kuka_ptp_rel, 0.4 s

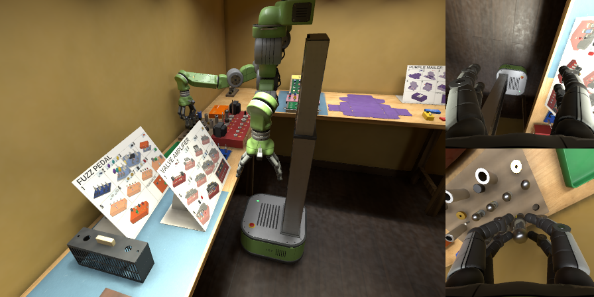R joints -22 31 29 41 137 124 98, 598 10 130, 0 0 -100, 49 87 0, 18, tips 18 -17 146, 18 16 146, -18 22 148, -18 -21 147. L joints 96 -29 90 52 119 149 -150, 45 574 203, 0 0 -100, 99 12 0, 126, tips 18 74 147, 18 -74 147, -18 -74 147, -18 74 147. Torso joints 838. Base. Camera -54 1258 722, 28 -81 -51, -95 -30 -4

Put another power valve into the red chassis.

R: PTP_REL {A1 -0.81, A2 -14.33, A3 23.63, A4 0.67, A5 -16.03, A6 23.73, A7 -16.21}
R: GRIP(21.3)
R: SET_middle({middle_x 0.0, middle_y -2.5, middle_z -1.3})
R: SET_ring({ring_x 0.0, ring_y 1.7, ring_z -0.6})
L: PTP_REL {A1 0.11, A2 -0.05, A3 0.07, A4 -0.01, A5 0.02, A6 0.02, A7 -0.11}
